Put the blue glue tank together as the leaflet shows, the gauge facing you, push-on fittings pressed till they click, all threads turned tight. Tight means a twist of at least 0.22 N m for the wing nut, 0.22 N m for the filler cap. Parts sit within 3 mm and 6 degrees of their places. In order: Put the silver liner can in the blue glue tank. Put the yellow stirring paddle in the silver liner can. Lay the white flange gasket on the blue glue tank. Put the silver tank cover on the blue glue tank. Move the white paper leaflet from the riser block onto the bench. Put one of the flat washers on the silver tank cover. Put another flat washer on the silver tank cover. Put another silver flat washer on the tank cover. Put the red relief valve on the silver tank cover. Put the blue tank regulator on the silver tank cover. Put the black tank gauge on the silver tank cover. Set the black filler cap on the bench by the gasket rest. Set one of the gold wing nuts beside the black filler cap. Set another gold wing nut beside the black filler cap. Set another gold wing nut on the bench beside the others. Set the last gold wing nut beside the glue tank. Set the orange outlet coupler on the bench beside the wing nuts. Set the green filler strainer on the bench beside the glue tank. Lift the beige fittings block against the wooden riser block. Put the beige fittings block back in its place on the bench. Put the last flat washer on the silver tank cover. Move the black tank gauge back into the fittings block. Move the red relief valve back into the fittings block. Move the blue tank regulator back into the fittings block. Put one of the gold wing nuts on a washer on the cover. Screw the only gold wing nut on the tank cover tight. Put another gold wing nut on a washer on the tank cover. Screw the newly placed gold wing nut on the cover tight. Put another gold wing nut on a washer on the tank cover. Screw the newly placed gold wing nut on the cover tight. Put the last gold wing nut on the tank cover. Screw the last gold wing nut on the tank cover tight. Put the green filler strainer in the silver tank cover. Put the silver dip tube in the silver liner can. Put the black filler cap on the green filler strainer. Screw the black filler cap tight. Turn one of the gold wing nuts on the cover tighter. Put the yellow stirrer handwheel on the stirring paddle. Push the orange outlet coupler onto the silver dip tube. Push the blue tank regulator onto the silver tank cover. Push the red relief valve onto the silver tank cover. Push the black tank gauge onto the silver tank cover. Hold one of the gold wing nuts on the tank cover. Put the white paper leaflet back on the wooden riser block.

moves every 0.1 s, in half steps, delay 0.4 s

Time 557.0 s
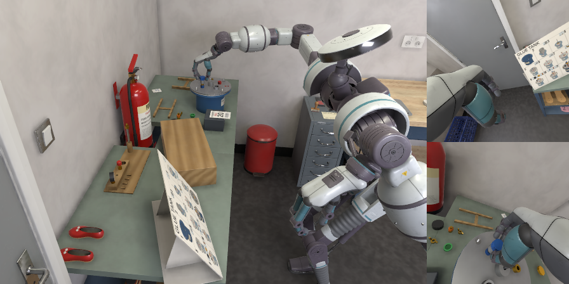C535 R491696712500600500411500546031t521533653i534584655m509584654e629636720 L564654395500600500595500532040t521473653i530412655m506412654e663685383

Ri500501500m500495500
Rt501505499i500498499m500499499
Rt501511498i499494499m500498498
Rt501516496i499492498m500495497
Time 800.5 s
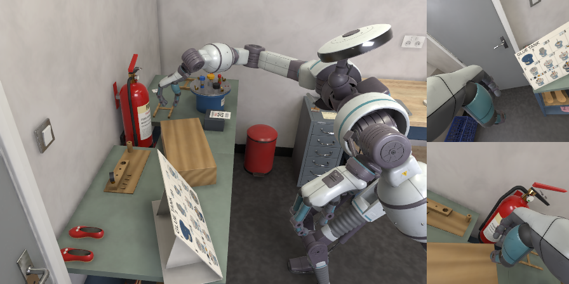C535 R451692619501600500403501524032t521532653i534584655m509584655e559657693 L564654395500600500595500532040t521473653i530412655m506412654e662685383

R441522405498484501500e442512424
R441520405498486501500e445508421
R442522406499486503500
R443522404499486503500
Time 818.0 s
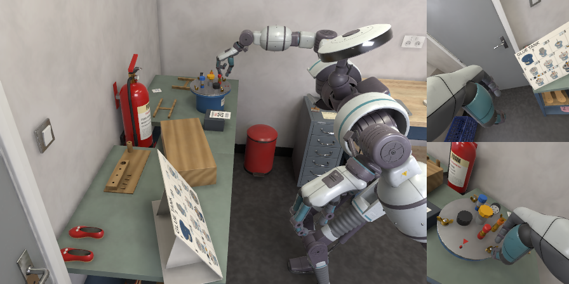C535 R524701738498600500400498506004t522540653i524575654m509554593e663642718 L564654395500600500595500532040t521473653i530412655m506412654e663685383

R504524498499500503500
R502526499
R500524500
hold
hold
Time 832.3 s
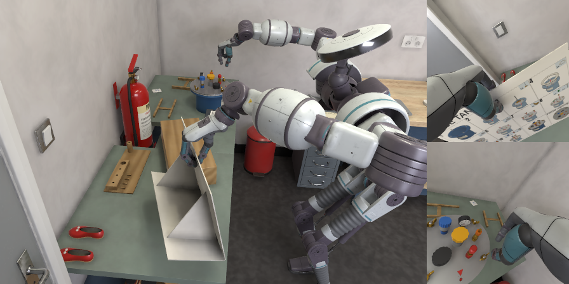C535 R524683737496600502432496573009t521537653i523579655m509554593e660640719 L490660468495600499597505525000t521452652i530434654m506433653e602606392

hold
hold
hold
B501497495
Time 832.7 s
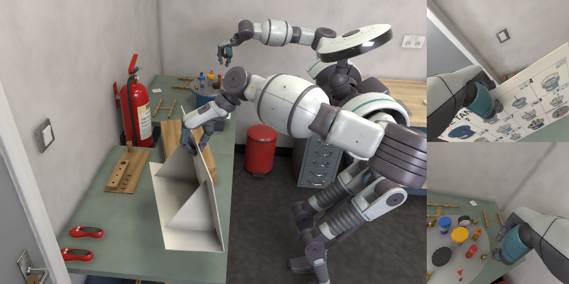C535 R524683737496600502432496573009t521537653i523579655m509554593e660640719 L490651468495600499597505525000t521452652i530434654m506433653e603602394

B501491488
L500498504498500501500 B502483478
B503477470
B504471463
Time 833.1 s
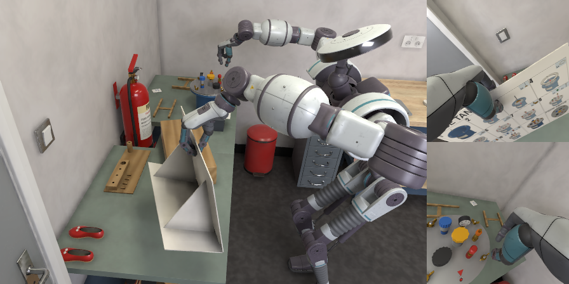C535 R524683737496600502432496573009t521537653i523579655m509554593e660640719 L490651467495600499597505525000t521452652i530434654m506433653e603602394

B505467458
B505464454
B505464452
B505464452
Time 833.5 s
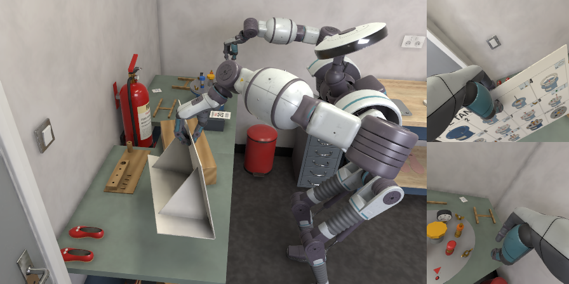C535 R535683753496600502437496577009t521537653i523579655m509554593e668640724 L483651486495600499598505518000t521452652i530434654m506434653e594601403

B505465455
B504468458
B503472464
B503477471
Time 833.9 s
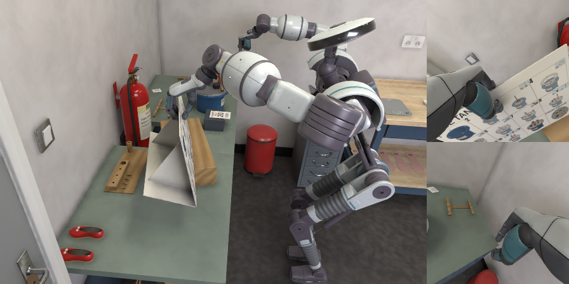C535 R560683782497600502447496585009t521537653i523579655m509554593e687640736 L474651524495600500600505505000t521452652i530434654m506434653e573601426

B503484479
B502491488
hold
hold
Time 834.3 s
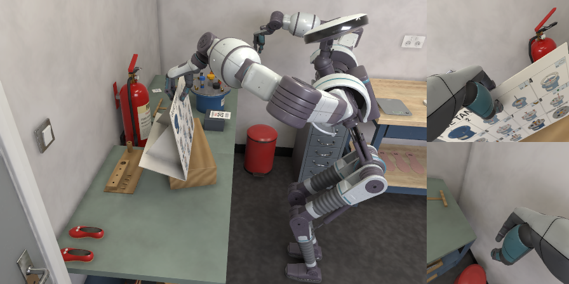C535 R583684803497600502456496590009t521537653i523579655m509554593e707640744 L470651556495600500600505495000t521452652i530434654m506434653e556601451

hold
hold
hold
hold
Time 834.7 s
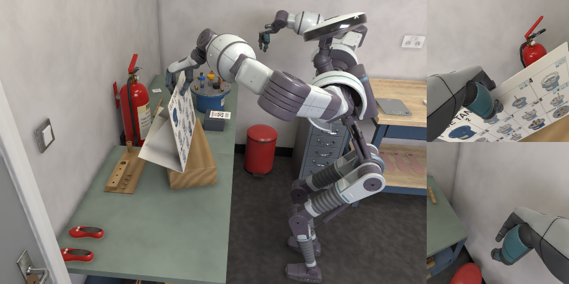C535 R592684810497600503460496592009t521537653i523579655m509554593e714640746 L470651568495600500599505491000t521452652i530434654m506433653e551601460

hold
hold
hold
L509480514500496500500
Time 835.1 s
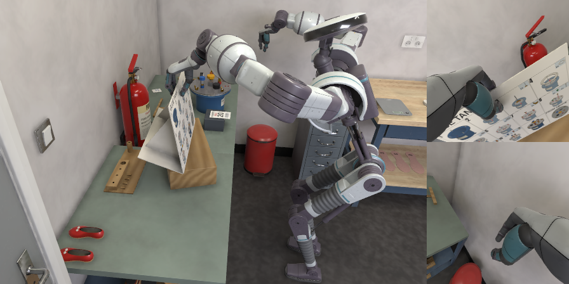C535 R592683809497600503460496592009t521537653i523579655m509554593e714640746 L470651567495600501599505491000t521452652i530434654m506434653e551601459

L520464531500492500500
L536460556500482500500
L548472575500474500500
L554482583499470501500e475430582
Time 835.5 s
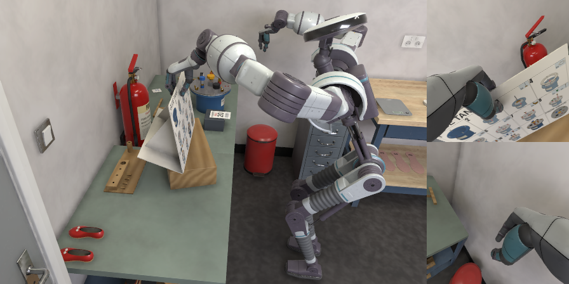C535 R592683810497600503460496592009t521537653i523579655m509554593e714640746 L470651567495600501599505491000t521452652i530434654m506434653e551601460

L552494581499472501500
L539514561500480500500
L525524538500488500500
L512520516
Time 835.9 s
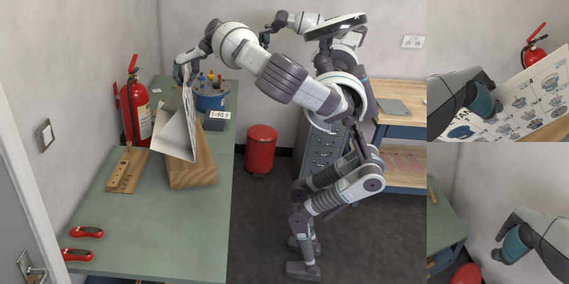C535 R592683810497600503460496592009t521537653i523579655m509554593e714640746 L477644579495600501600505505000t521452652i530434654m506434653e549591468

hold
hold
hold
hold
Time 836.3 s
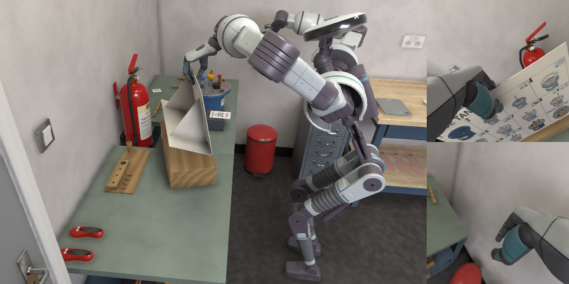C535 R592683810497600503460496592009t521537653i523579655m509554593e714640746 L485647590494600499598506518000t521452652i530434654m506434653e545582482

hold
L499504499505500497500
L494508498511500494500
L477512493511500488500
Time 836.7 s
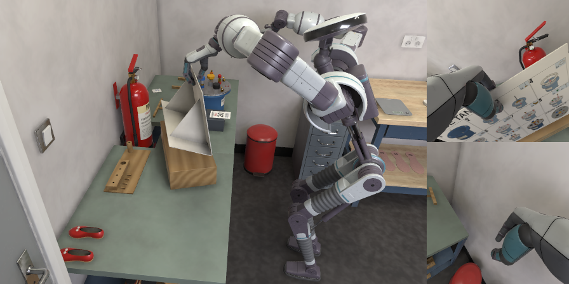C535 R592683810497600503460496592009t521537653i523579655m509554593e714640746 L485648591494600500598506518000t521452652i530434654m506434653e544582483

L458512490506500484500
L441514488504500480500t502484494m501508496
L436516488506500476500e473532503
L436522488506500476500
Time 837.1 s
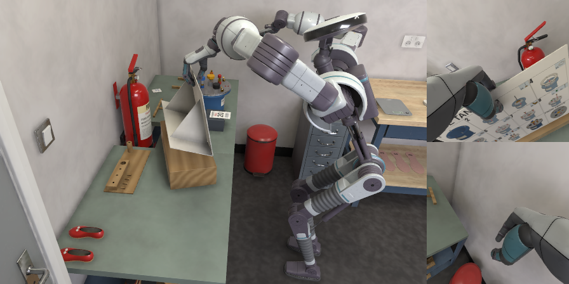C535 R592683810497600503460496592009t521537653i523579655m509554593e714640746 L484649591497600504598502518000t521452652i530434654m506434653e544583482

L437524487506500476500
L443524486506500478500
L450522487504500480500
L463518491503500484500
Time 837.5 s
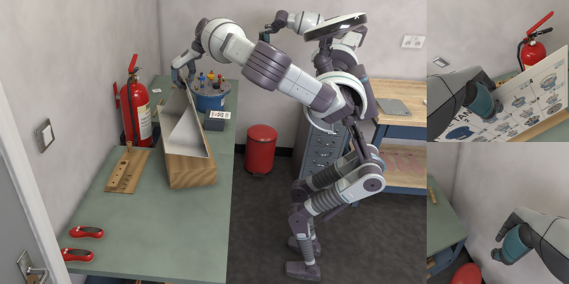C535 R592683810497600503460496592009t521537653i523579655m509554593e714640746 L475652589510599507598488518000t522452652i530434654m506434653e540588481

L473512495502500491500
L486506498501500496500
hold
hold
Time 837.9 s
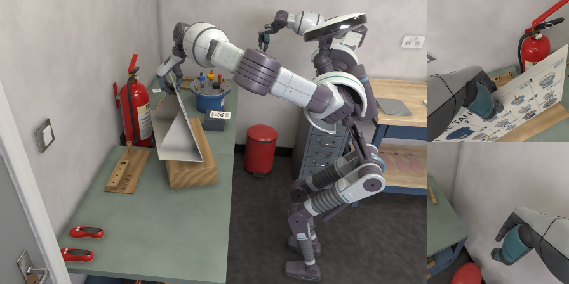C535 R592683810497600503460496592009t521537653i523579655m509554593e714640746 L462657586528595511594470517000t522452652i530434654m507435653e535594484

hold
L520488502498498509500
L537478506495498514500
L550470507493500520500e525478484
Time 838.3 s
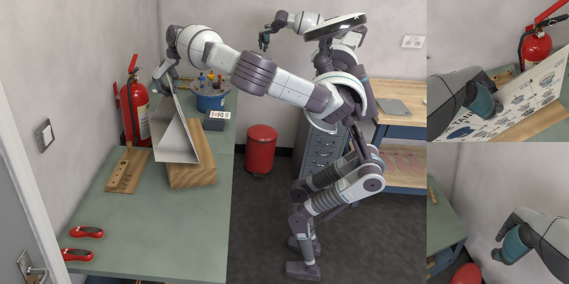C535 R592683810497600503460496592009t521537653i523579655m509554593e714640746 L460659586532594512593466516000t522452652i530434654m507435653e532595486

L553474507493500520500
L554484508493498520500
L553494510493498520500
L554498511491500522500
